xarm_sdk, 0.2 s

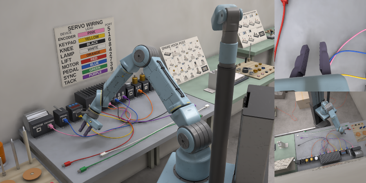R 638 -53 893, 43 47 -77, 90 -26 34, 25. Base. Camera -150 1066 1705, 36 -84 -41, -93 -38 -3
arm.set_servo_cartesian([637.8, -53.0, 892.8, 156.0, -32.7, 87.2])
arm.set_gripper_position(292)
base.move(0.0, 0.0, 0.0)

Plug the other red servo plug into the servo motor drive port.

arm.set_servo_cartesian([620.8, 6.1, 889.3, 166.1, -41.8, 72.0])
base.move(0.0, -0.1, 0.0)
